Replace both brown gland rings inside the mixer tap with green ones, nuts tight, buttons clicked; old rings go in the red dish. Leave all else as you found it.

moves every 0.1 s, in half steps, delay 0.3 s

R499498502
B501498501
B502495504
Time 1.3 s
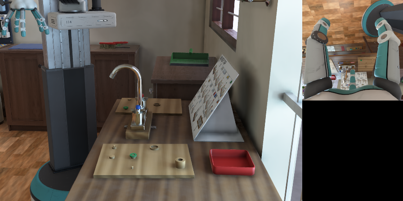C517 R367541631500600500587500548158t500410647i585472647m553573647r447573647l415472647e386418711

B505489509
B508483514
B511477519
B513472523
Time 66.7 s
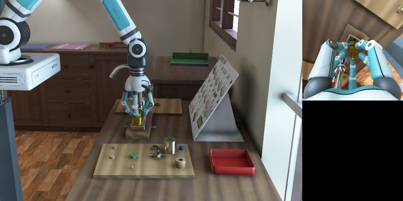C517 R487613577500600500416500555035t500473646i524491647m514520646r486521647l477492647e428468575

R499500497501606498500t500499500
R498498499501606498500
R498496499500606500500
R499498497500606500500
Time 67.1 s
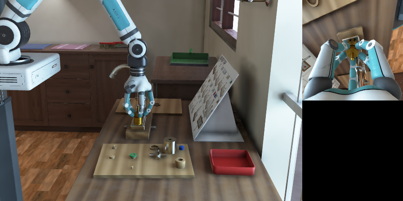C517 R487613577500600500479500598036t500474646i525492647m515521646r485521647l476492647e428468575

R499500497500606500500
R498498499502608501500
R498498499500606500500
R497498497500606500500
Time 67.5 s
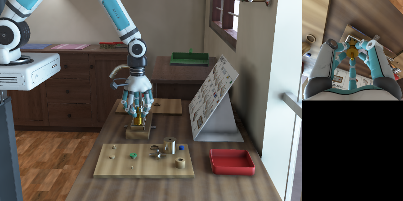C517 R487613577500600499554500584037t500473646i525492647m515521646r485521647l475492647e428467575

R497498497500590500500
R499498497500550500500
hold
hold
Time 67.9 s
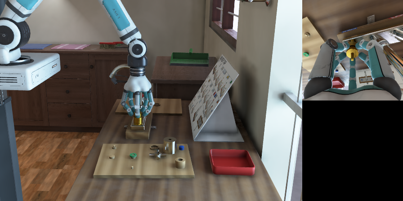C517 R487613577500600500598500522037t500473646i525492647m515521646r485521647l475492647e428468575

Ri499501500r501499500l502501499
Rt500504501i495502500m498497501r503496500l506502500
hold
Rt500505500i495502500m497496500r503495500l505502500
Rt500506499i494502499m497495499r503495499l501500499
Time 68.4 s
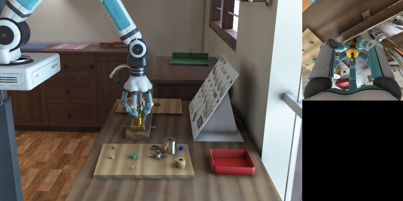C517 R487613577500600499600500509037t500473646i525492647m515521646r485521647l475492647e428468575

R498498499501492498500t500504498i496501498m497496498r503496498l506502497
R498498499501456498500t500508496i489503494m493490494r507491494l513504493
R498498499500416500500t500510495i486504492m492488492r509488492l516506492
R498498499500398500500m492488493
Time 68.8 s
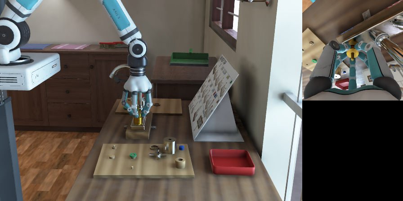C517 R487613577500600499600500509029t500477647i521493647m514519647r487518648l478493648e428468575

R498498499500394500500t500511494i485504492m491487492r510487491l517507491
R498496499500394500500t500512494i483505491m490485491r511486490l519508490
R498496499500394500500t500513493i482505490m490485490r512485490l519508489
R498496499500394500500r512486490
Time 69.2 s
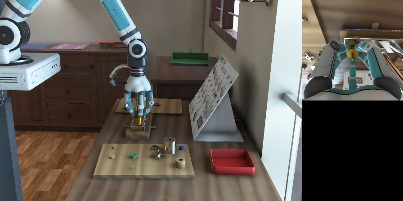C517 R487613577500600500577500564027t500478647i520494646m513518646r487517647l479492647e428468575

R498496499500392500500l519509489
R498496499500392500500
R498496499500394500500
R498496499500394500500
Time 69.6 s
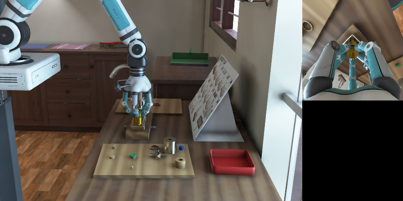C517 R487613577500600500509500600027t500478646i520494646m513518646r488517646l480492647e428467575

R498496499500394500500
R498496499500394500500
R498496499500394500500
R498496499502410501500
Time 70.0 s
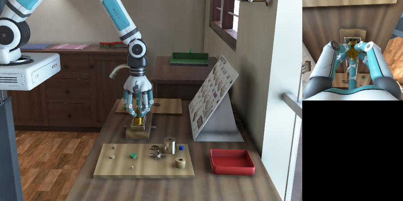C517 R487613577500600500436500577027t500479646i520494646m513518646r488517646l480493647e428467575

R498496499502450501500
R498496499500484500500
Rt500512494i481504490m488485490r511485490l518508490
hold
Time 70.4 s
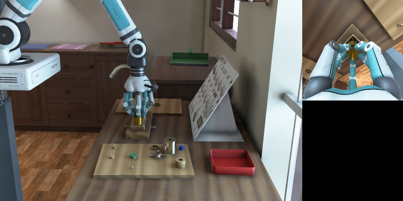C517 R487613577500600500402500518027t500479646i520494646m513518646r488517646l480493647e428468575

Rt500507496i488502494m493491494r507490494l511505494
Rt500501499i498501499m499498499r501498499l502501499
Rt500499500i501500500m501500500r500501500l499500500
Rm500501500r500501500
Rt500499500m500501500r499501500l499500500
R496498499500502500500i500500499
R496498499500518500500t500497499i503499499m502502499r498502499l497499499
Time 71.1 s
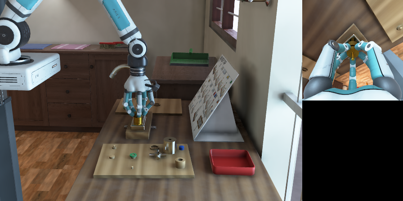C517 R487613577500600500401500516031t500477647i522493647m515519647r487519647l478493647e428468575

R496498499500558500500
R499498497501590498500t500498500m501502500
R499500497501604498500m500501500r499501500l499500500
R499500497500606500500r499501500l498500500
R498498499500606500500
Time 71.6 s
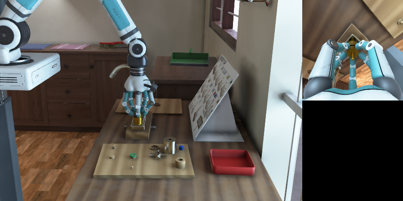C517 R487613577500600500406500535035t500474646i524493646m516521646r486520646l477492646e427467575

R498498499500606500500i500499500
R496498499500606500500
R499498497500606500500
R499498497500606500500t500499500
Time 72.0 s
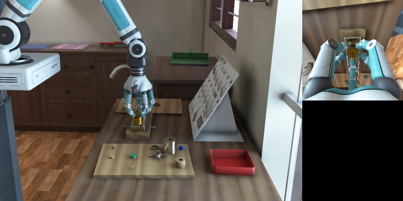C517 R487613577500600500457500590037t500474646i525492646m516522646r485521646l475492646e427467575

R499498497500606500500
R498498499501606498500
R498498499501606498500
R496498499502606501500
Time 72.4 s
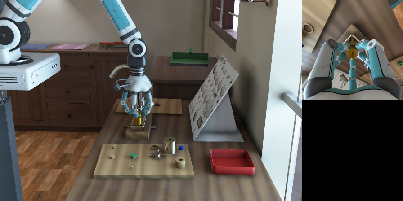C517 R487613577500600499533501594037t500473646i525492646m516522646r485522646l474492646e428467575

R499498497502606501500
R499498497500580500500
R498498499500538500500
hold
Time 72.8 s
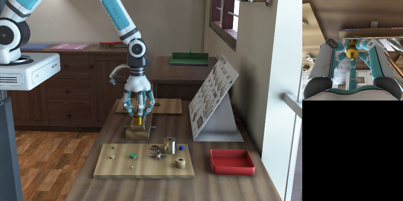C517 R487613577500600500590500543038t500473646i525491646m516522646r485522646l474492646e427467575

hold
hold
hold
R497498497
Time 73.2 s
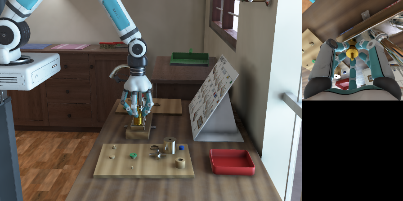C517 R487613577500600500600500508038t500473646i525491646m516522646r485522646l474492646e428467575

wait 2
R499500497r499501500
Rt500503500i497501500m498497500r501498500l503501500
Rt500505500i496502500m497496500r502497500l504501500
hold
R497498497500498500500t500505500i496502500m497496500r502497500l504501500
Rt500505500i501500500m497496500r502497500l504501500
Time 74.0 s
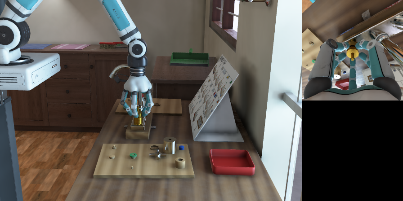C517 R487613577500600500600500508038t500473646i525492646m516522646r485522646l474492646e428468575

R498498499500492500500t500501500i499500500m499499500r499500500l501500500
R498498499500456500500t500504497i492502496m495494496r504494497l506502497
R499498497500416500500t500508495i487504494m492489493r507490494l512504494
R499498497501398498500t500509495r509490493l512505493
